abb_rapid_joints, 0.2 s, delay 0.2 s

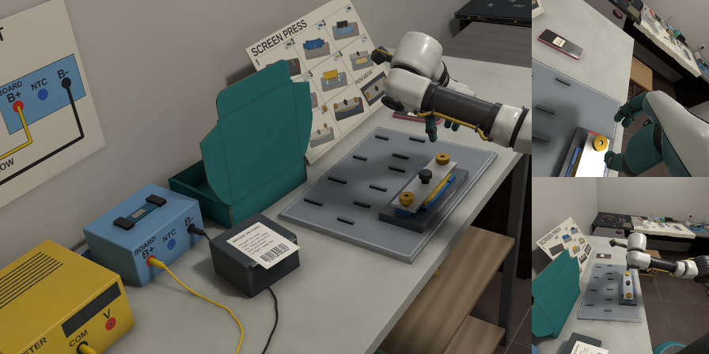R joints 28 22 73 -18 -108 95, 444 -503 133, 1 -1 -100, -36 -93 0, 44, tips 15 17 124, 24 77 126, 6 76 125, -10 40 66, -22 39 60. Torso joints 444. Base. Camera 167 634 771, 45 -72 -53, -88 -46 -12
MoveAbsJ [27.7,21.9,73.0,-18.5,-107.8,94.9], vmax, fine, tool0;
g_MoveTo 44.5;
Set_thumb [14.9,17.1,124.5];
Set_index [23.8,76.7,125.6];
Set_middle [6.5,76.4,125.4];
Set_ring [-10.3,39.9,66.2];
Set_little [-21.6,39.3,59.8];
Set_torso [444.1];
Set_base [0.0,0.0,0.0];

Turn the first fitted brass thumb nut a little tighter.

MoveAbsJ [26.1,25.4,85.6,-15.7,-110.8,81.3], vmax, fine, tool0;
g_MoveTo 44.3;
Set_thumb [14.2,17.6,124.8];
Set_index [23.8,76.6,125.7];
Set_middle [6.5,76.3,125.5];
Set_ring [-10.4,40.0,66.4];
Set_little [-21.4,39.3,59.8];
Set_base [0.0,-0.1,0.0];
